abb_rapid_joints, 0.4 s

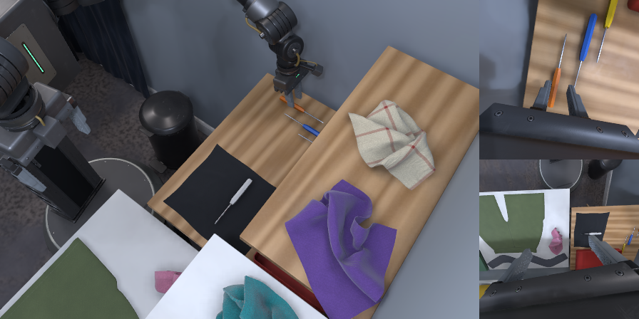R joints 168 4 -147 101 -26 68 -172, 438 -128 1277, 0 0 -100, 0 100 0, 110. L joints 96 41 -126 65 -48 13 -72, 661 453 850, 24 -6 -97, -21 -98 0, 31. Torso joints 714. Base. Camera 858 -269 1842, -23 41 -88, 90 44 -3
T_ROB_R: MoveAbsJ [167.6,3.5,-146.8,101.3,-26.4,67.9,-172.4], vmax, fine, tool0;
T_ROB_R: g_MoveTo 110.0;
T_ROB_L: MoveAbsJ [96.4,41.4,-125.7,65.3,-48.3,13.1,-71.8], vmax, fine, tool0;
T_ROB_L: g_MoveTo 31.1;
Set_torso [714.2];
Set_base [0.0,0.0,0.0];

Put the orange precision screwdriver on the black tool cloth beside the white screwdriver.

T_ROB_R: MoveAbsJ [167.6,3.5,-146.8,101.0,-26.4,68.1,-172.5], vmax, fine, tool0;
T_ROB_L: MoveAbsJ [94.8,42.1,-122.9,63.9,-49.6,12.4,-74.2], vmax, fine, tool0;
Set_torso [712.7];
Set_base [-0.1,0.0,0.0];
